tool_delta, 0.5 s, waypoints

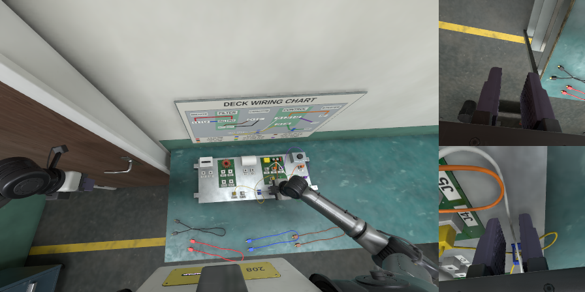R 280 801 59, -22 98 -1, 7 0 -100, 19. L -458 514 55, 0 100 0, 100 0 7, 24. Base. Head -4 69. Camera 851, 0 93 36, 100 0 0

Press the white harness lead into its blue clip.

R505499511500500500481 L500500500 B500500500
